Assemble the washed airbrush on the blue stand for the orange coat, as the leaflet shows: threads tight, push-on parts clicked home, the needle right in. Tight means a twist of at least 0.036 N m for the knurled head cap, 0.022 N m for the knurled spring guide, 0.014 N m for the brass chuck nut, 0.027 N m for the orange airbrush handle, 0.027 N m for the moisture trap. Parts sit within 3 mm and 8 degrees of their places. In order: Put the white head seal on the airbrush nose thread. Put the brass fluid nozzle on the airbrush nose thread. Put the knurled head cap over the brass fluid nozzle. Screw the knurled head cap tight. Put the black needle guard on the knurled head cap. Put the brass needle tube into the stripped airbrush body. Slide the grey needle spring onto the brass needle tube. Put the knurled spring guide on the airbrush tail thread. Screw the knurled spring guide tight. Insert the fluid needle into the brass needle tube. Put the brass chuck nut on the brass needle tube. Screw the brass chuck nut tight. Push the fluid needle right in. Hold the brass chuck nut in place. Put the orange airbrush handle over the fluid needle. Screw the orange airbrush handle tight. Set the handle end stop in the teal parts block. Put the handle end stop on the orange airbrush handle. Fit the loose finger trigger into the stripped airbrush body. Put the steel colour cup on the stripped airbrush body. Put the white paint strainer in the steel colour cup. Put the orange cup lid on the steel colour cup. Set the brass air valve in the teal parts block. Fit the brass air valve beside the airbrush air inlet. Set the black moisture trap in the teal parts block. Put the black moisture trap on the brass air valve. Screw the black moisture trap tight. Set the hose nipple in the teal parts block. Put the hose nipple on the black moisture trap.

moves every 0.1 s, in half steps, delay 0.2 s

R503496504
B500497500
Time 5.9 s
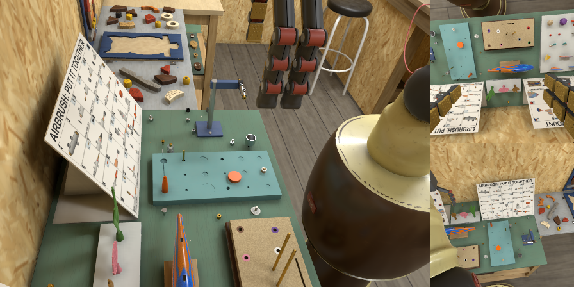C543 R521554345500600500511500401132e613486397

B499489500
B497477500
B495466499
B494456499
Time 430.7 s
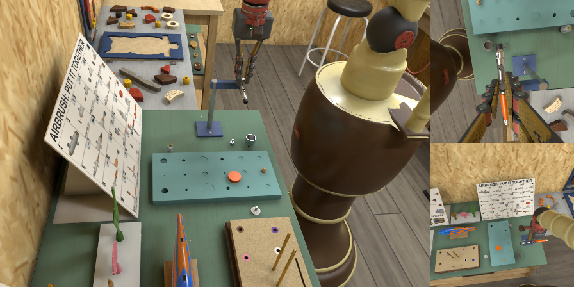C543 R533628459501600500400501491009e610490475

R504506502
hold
R504508502
hold
R503506504
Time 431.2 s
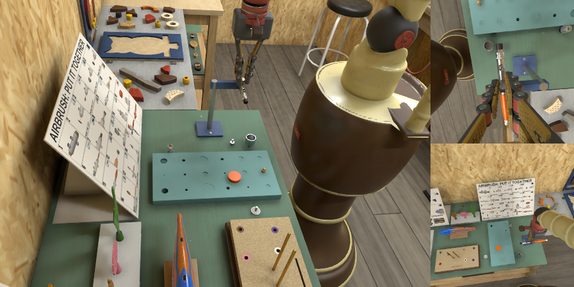C543 R533628459501600499400501491009e610490475

hold
R501498503500500500500
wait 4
R502498501500500500514
R502498501500500500511
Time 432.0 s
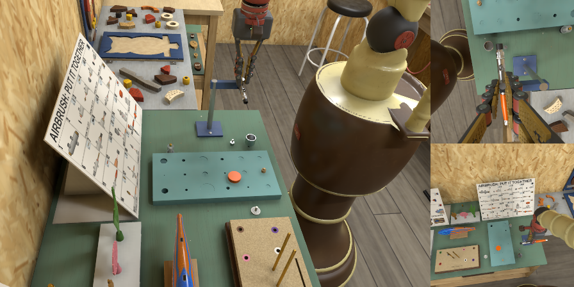C543 R533628459501600499400501491009e610490475

hold
hold
hold
R503496504
hold
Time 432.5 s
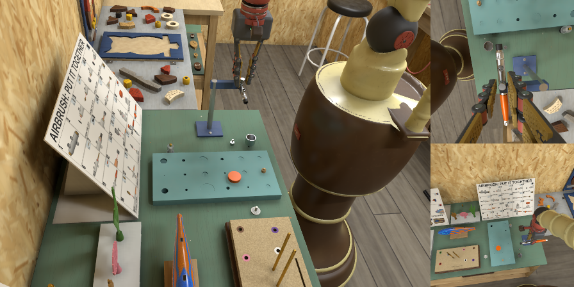C543 R533628459501600500400501491021e610490475

hold
hold
R502480501499496502519
R504464497499486502500
R508460482496460503500
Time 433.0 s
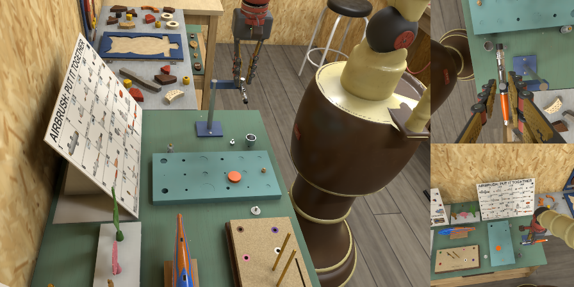C543 R533628459501600500400501491021e610490475

R513474462496434505500
R518490438496412503500
R523502422499400502500
R526512420502394501500
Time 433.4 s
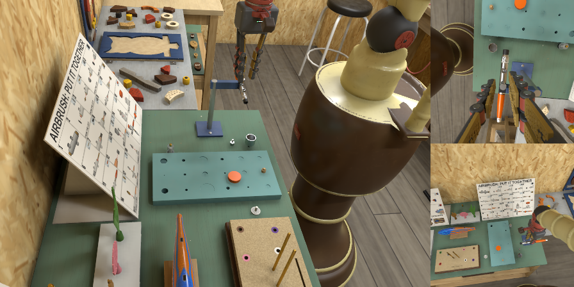C543 R534622455499600498406499466026e615489476

R528520425503394499500
R528526436504394500500
R525532446505394498500
R522536457505392498500
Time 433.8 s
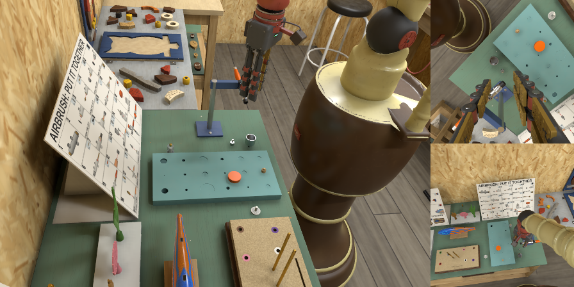C543 R539624439500600500452500412040e614489472

R520540467505392498500
R517542482505394498500
R517544492507394499500
R514546504507394499500
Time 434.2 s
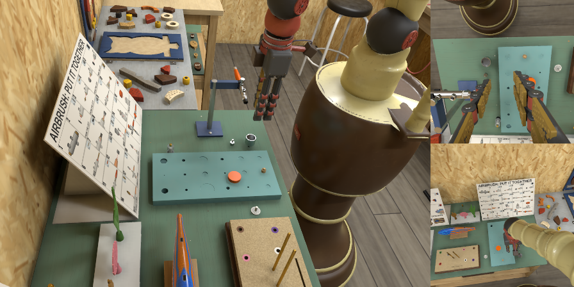C543 R543632429500600505525505403040e609492466

R512548512508394497500
R509550524508394497500
R507552532510394498500
R506552540511394496500
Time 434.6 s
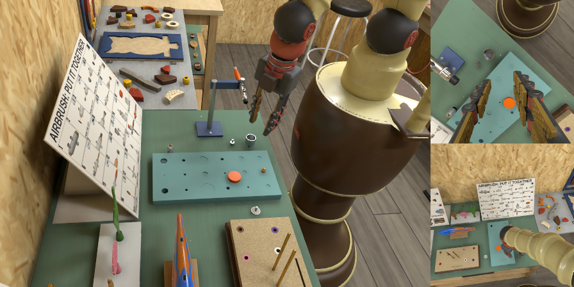C543 R545642429496600509584508446040e606494462

R506552545513396495500
R500546542515406496500
R500542538515418496500
R499536526512444497500
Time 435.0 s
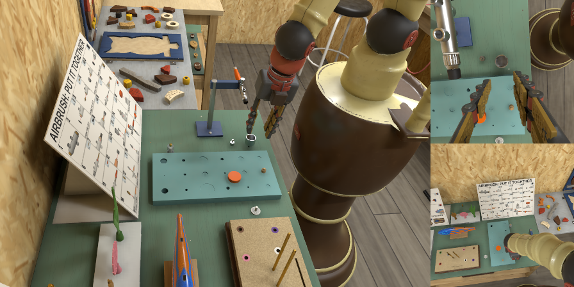C543 R546653436492599512598506518040e601497459

R500532515509470500500
R499518506504490500500
R501504503502498501500
hold
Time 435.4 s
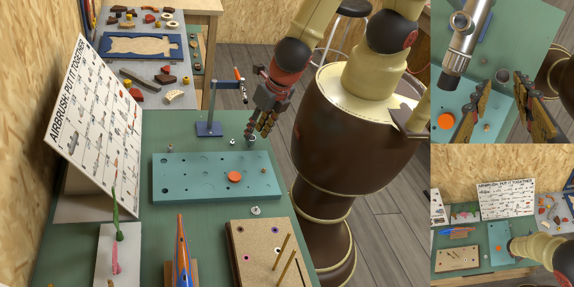C543 R546661441488598516582500557040e595501456

hold
hold
R502508505
R504520506
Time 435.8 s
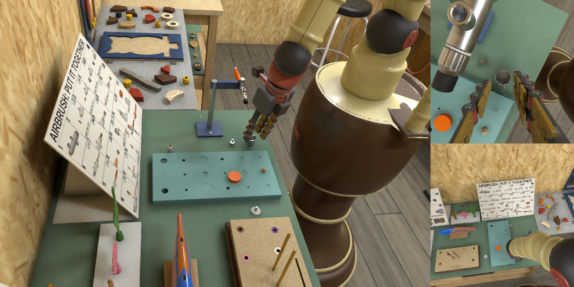C543 R545662441488598517582500558040e595502455

R503524508
R500518504
R500510504
R501504503
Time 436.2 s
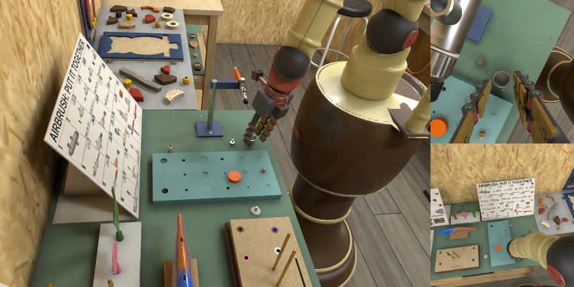C543 R546666442488598517582500558040e592504454

hold
hold
R503498504500500500484
hold
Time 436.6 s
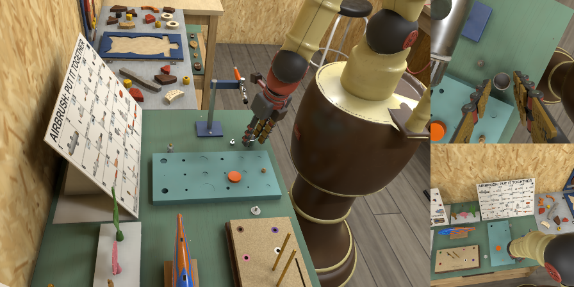C543 R545668442488598517582500558040e591505454

hold
hold
R502496501
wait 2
R501498503500500500492
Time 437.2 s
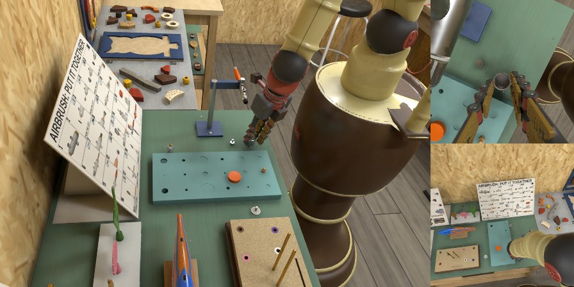C543 R545668442488598517582500558029e591505454

hold
hold
R504480500
R508460497500502500504
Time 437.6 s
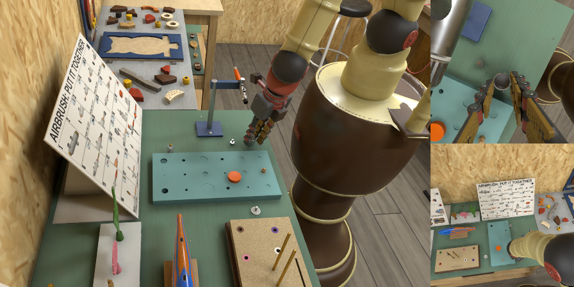C543 R545668442488598517582500558028e591505454

R514440502504508497500
R522428510507516494500
R524416520508522493500
R522406528507526494500
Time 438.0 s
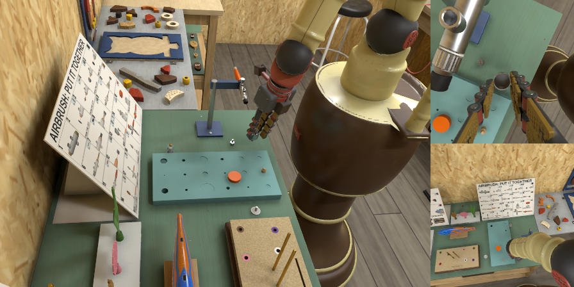C543 R547660442489598519584498555028e596501456

R513398528504526495500
R500392520504524497500
R484394510503522499500
R470398503502522501500
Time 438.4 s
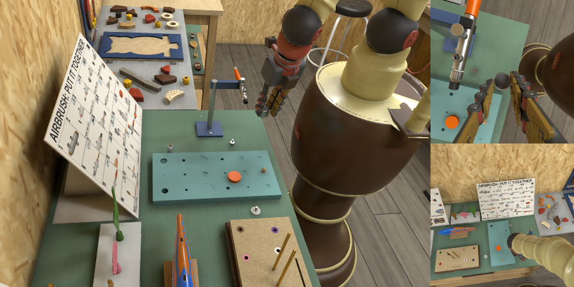C543 R551643446495597523591495542028e608493464

R454408503499522502500
R444422507498522504500
R441446512496524505500
R445472514497526507500
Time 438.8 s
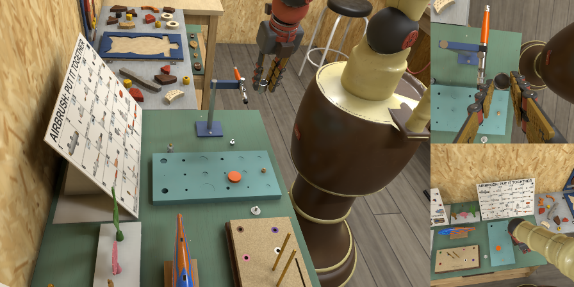C543 R545623448498597524596495528028e616488471

R464500512497520507500
R484520506497512505500
R498518504498506504500
hold
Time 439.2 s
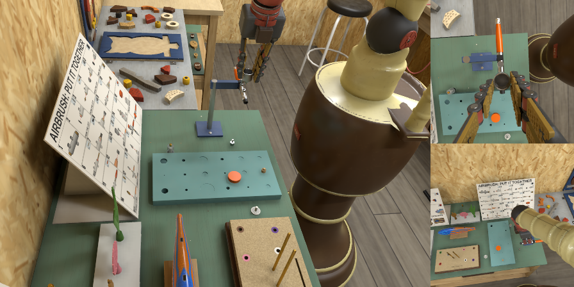C543 R534618450499598521599499511028e613488471

hold
R503498504
R501502503502500501500
R501504503503500499500
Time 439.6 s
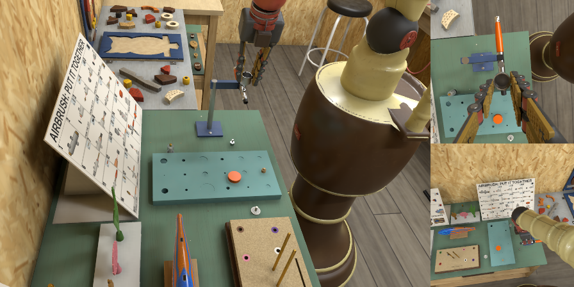C543 R534620450498598521600500509028e612489470

R501504503
R503504504
R503504504
R504502502
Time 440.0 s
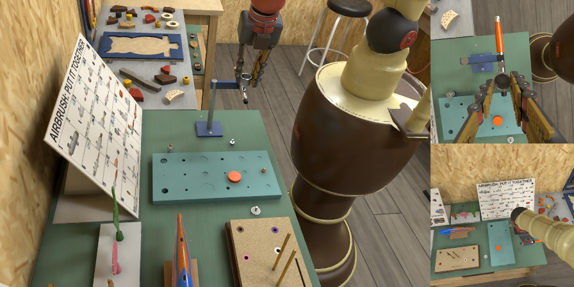C543 R534621450498598522600500509028e610489470

R502502501
R501502503
R501502503
R501502503
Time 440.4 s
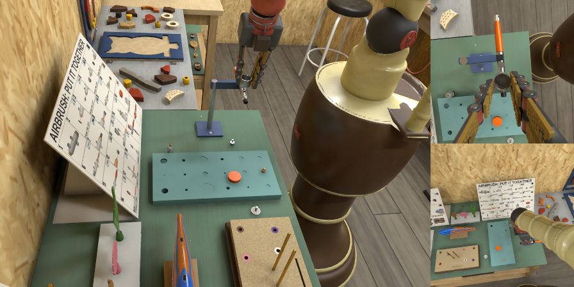C543 R534622450498598522600500509028e610489469

R501502503
R503502504
R503504504
hold
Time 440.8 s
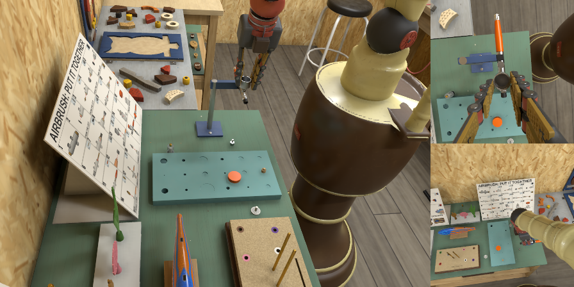C543 R534623450498598522600500509028e609490469

R501504503
hold
hold
R503502504
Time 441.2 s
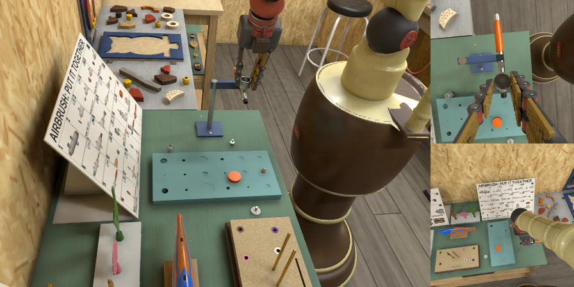C543 R534623450498598522600499509028e609490469

R503498504499500502514
R503498504499500502510
hold
hold
hold
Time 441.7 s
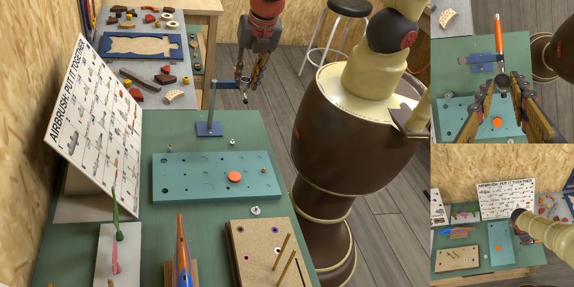C543 R534623450498598522600500509028e609490469

hold
R502496501
hold
hold
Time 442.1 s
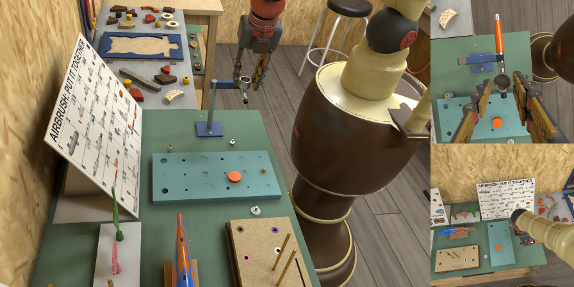C543 R534624450498598522600500509038e609490469

hold
R504478502
R504462495498498499478
R509464467494494499500
R514484436489492499500
R519508412489494499500
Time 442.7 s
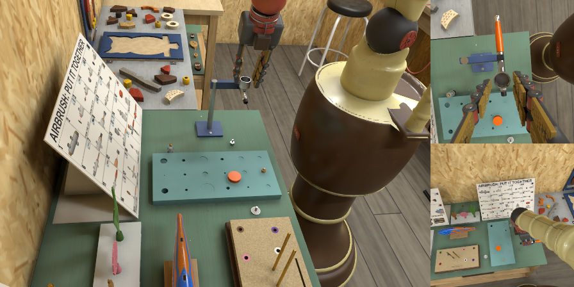C543 R534620449498598521600500510038e611489470

R521528404490496498500
R522546405492498498500
R521554408494498499500
R522562415494498499500
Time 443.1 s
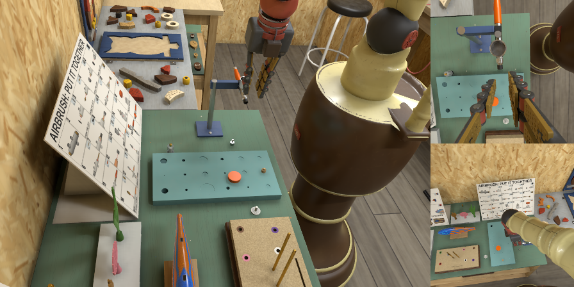C543 R537621433497599516599500514018e610490466

R519564416494498499500
R518568418494496499500
R517570417494494499500
R514572418492492498500
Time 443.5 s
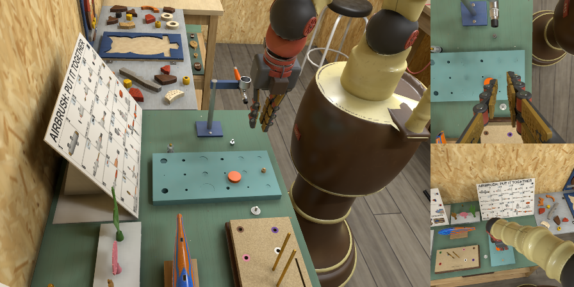C543 R541633415498599513599500515016e603494456

R513572420492490498500
R511570425490484498500
R509566429490480498500
R506560441487474499500
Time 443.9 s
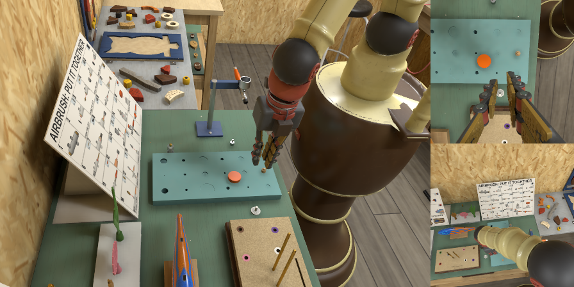C543 R543648398498599510598500520016e596502442

R504554453487472499500
R503546475490476498500
R501538489492484498500
R502524501
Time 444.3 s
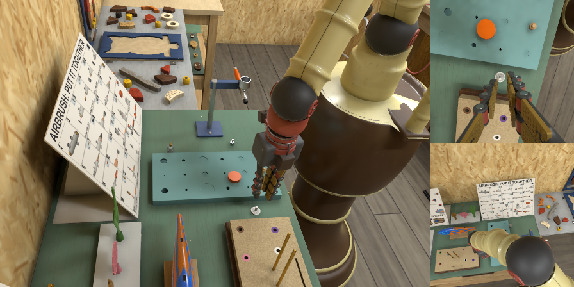C543 R544661385499600504593500536016e590510432

hold
hold
hold
hold
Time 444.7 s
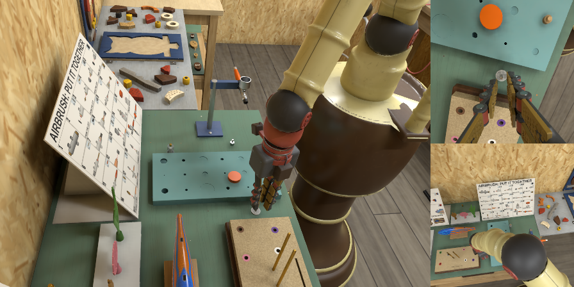C543 R544666384500600500590500543016e588513430

R501508498
R499518497
R501522498
R500516500
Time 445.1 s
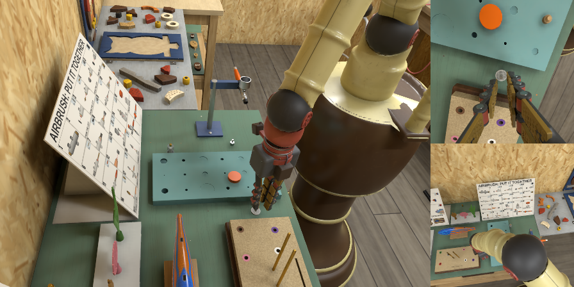C543 R544667384500600500590500543016e587513430

R502508501
R501502503
hold
hold
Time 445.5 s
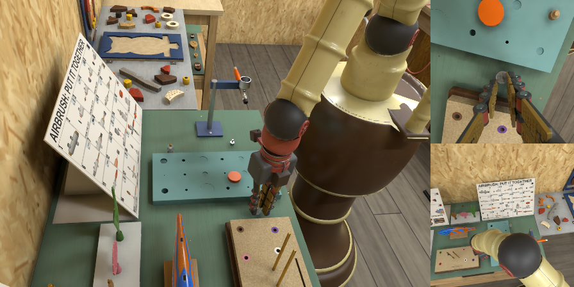C543 R544671383500600500590500543016e586516428

R502496501500500500484
hold
hold
hold
hold
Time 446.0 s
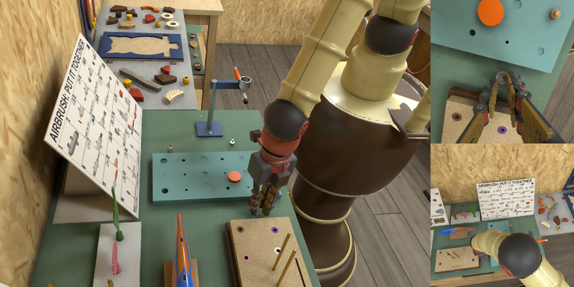C543 R544671383500600500590500543016e586516428

hold
hold
hold
hold
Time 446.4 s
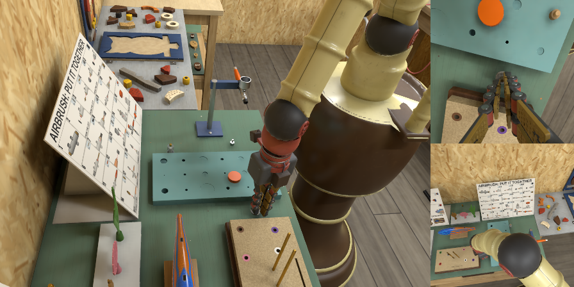C543 R544671383500600500590500543005e586516428

hold
hold
hold
R501478503
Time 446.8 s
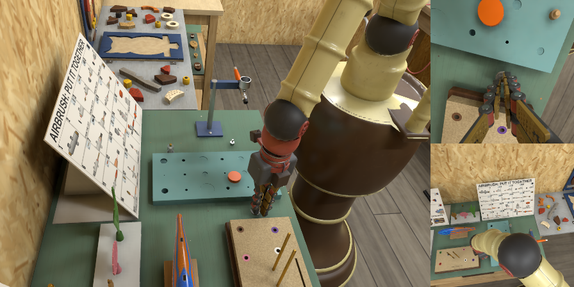C543 R544671383500600500590500543004e586516428

R502454505
R499428517
R499416535
R493408557
R493408572
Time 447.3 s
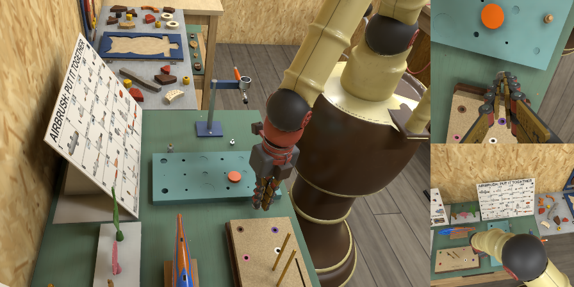C543 R544664384500600500590500543004e589511432

R489410581
R489412585
R490416588
R489418590
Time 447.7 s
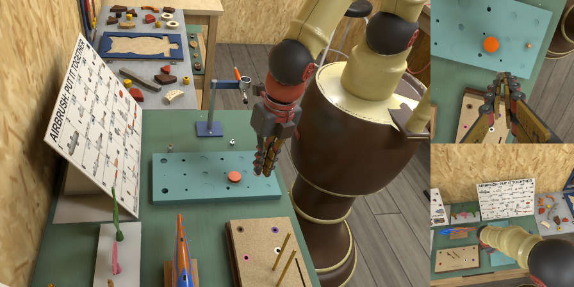C543 R543648395499600499590501543004e596500446

R487422593
R488424596
R487426598
R487428600
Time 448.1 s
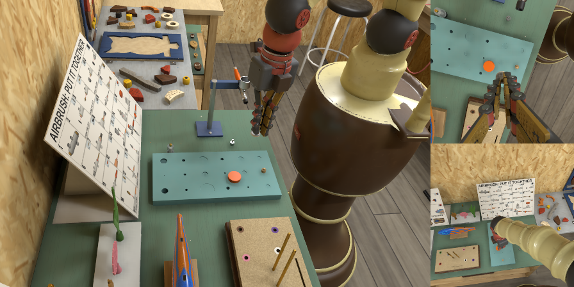C543 R540632412500600499590501543004e606492461

R487436600
R487444600
R488462592
R491482580
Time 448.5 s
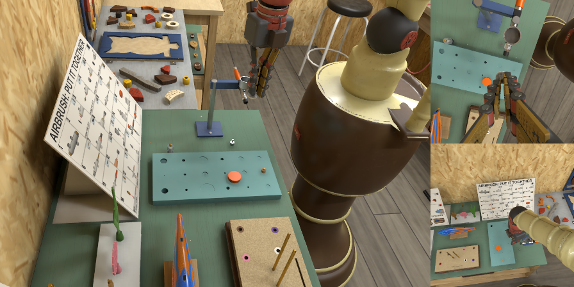C543 R537616434500600499590501543004e616488472

R495508553
R499526526
R500524509
hold
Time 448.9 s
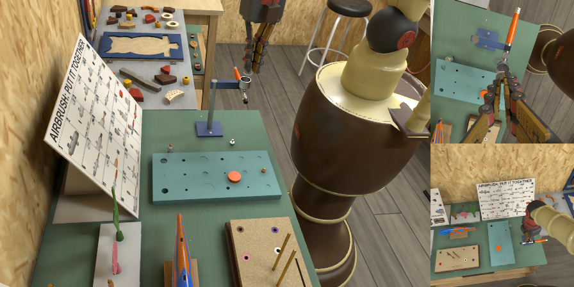C543 R535612449500600499590500543004e620487476

hold
hold
hold
hold
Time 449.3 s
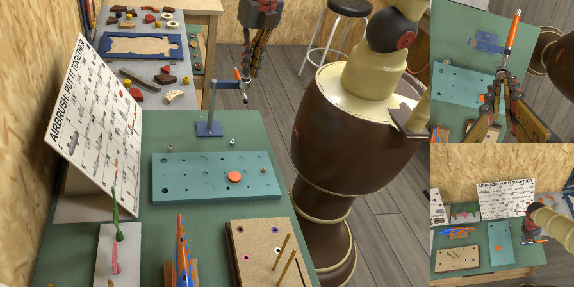C543 R534615450500600500590500543004e618488476

R501502503
R501504503
R503506504
R503504504
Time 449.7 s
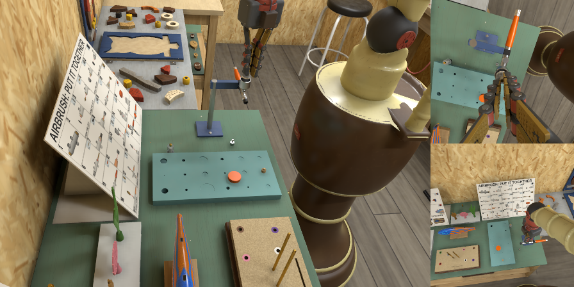C543 R534615450500600500590500543004e618488476

R503504504
R501504503
R502504501
R502502501
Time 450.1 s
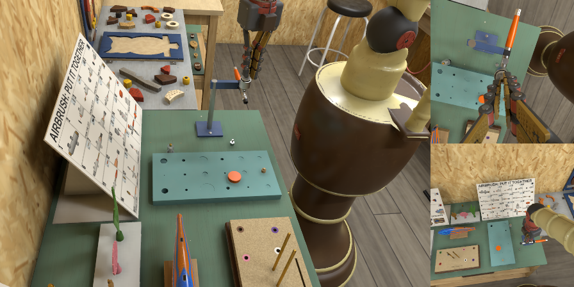C543 R534617450500600500590500543004e617488475

R504504502
R503506504
R503508504
R501508503
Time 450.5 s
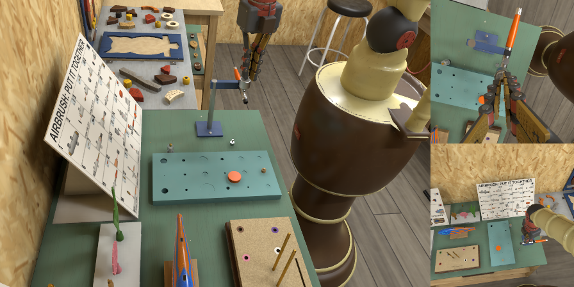C543 R534618450500600500590500543004e616488475

R501506503
R501504503
R504502502
R503496504
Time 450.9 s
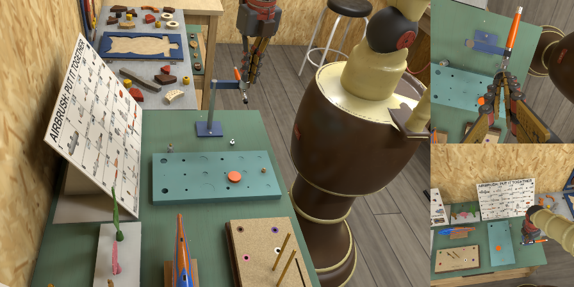C543 R534620450500600500590500543004e615488475

hold
hold
R502498501
hold
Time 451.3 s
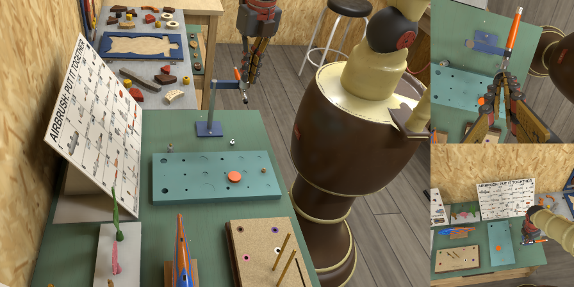C543 R534620450500600500590500543004e615488475

hold
R504498502500500500514
R504498502500500500508
hold
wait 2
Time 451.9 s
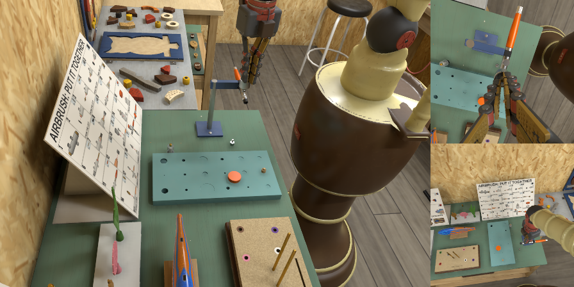C543 R534621450500600500590500543004e615488475

hold
hold
hold
R505484494500500500531
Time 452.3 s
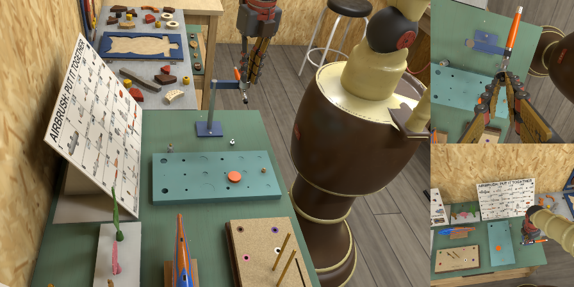C543 R534620450500600501590500543013e615488475

R509472480
R513480453
R516506428
R511532410
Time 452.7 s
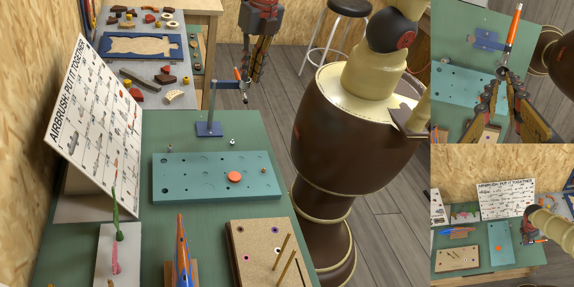C543 R535617447500600501590500543014e616488475

R503546404498500499500
R497560408
R491572416
R487582428
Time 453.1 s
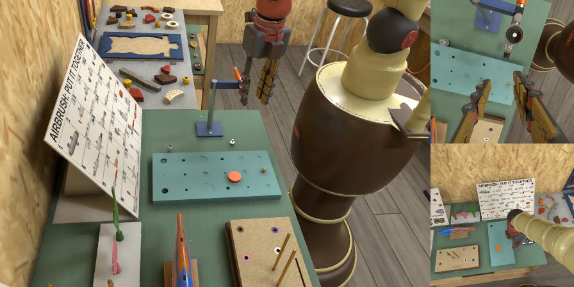C543 R537624429500600501590499543044e611490469

R483588437
R482590448
R483590457
R486584469
